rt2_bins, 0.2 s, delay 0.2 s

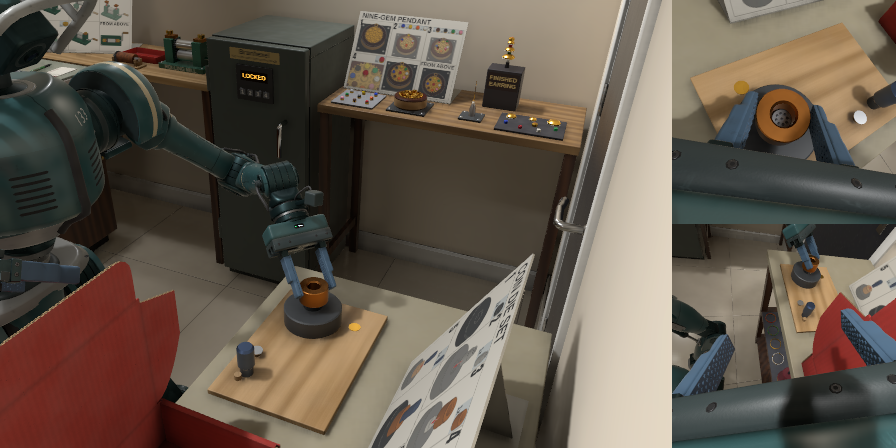R 300 -214 264, 27 81 -51, 91 -4 42, 110. L 506 142 85, 58 -48 -66, -62 -78 1, 53. Camera 865 -624 700, -34 80 -50, 92 40 3

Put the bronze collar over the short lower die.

0 128 128 128 128 128 128 0 128 128 124 128 128 128 156
